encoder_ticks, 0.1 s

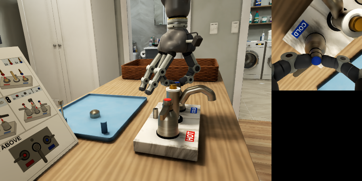R joints 37 16 29 129 -20 43 -58, 471 -53 955, -1 5 -100, 69 72 3, 16, tips 0 -21 157, 30 112 168, 0 18 159, -30 107 170. Torso joints 777. Base. Camera 327 537 1117, 43 -86 -28, -90 -43 -5
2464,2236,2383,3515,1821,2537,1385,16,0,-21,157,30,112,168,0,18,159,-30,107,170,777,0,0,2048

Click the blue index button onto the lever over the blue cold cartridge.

2459,2245,2379,3515,1817,2528,1395,0,0,-18,155,30,107,170,0,11,157,-30,99,174,777,0,0,2048
